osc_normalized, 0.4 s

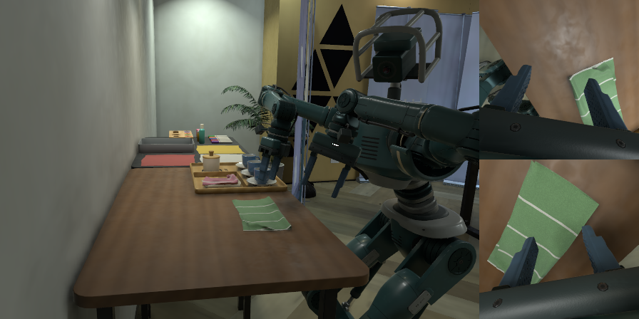R 402 -51 896, 22 2 -97, -70 -69 -17, 55. L 345 229 942, 32 -1 -95, 77 -57 27, 66. Base. Camera 693 1033 1185, -18 -96 -21, -98 18 2

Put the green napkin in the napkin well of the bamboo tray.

[0.110, 0.139, -0.015, -0.067, 0.108, 0.421, 0.00, -0.028, 0.173, 0.094, 0.083, 0.082, -0.311, -0.20, 0.000, 0.000, 0.000]
